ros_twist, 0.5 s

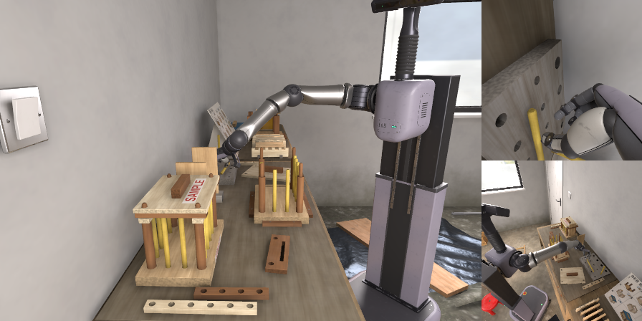R 537 -506 83, -48 -45 -75, 69 -73 0, 12, tips 12 22 104, 13 56 105, 5 37 62, -8 34 55. Base. Camera 1243 582 483, -57 -77 -28, -80 60 -2

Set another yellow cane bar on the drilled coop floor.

twist: {linear: {x: 0.000, y: 0.002, z: -0.047}, angular: {x: -0.02, y: 0.00, z: -0.02}}
gripper: {position: 0.012}
thumb: {thumb_x: 0.000, thumb_y: 0.000, thumb_z: 0.000}
index: {index_x: 0.000, index_y: 0.000, index_z: 0.000}
middle: {middle_x: 0.000, middle_y: 0.000, middle_z: 0.000}
ring: {ring_x: 0.000, ring_y: 0.000, ring_z: 0.000}
cmd_vel: {linear: {x: 0.000, y: 0.000}, angular: {z: 0.000}}
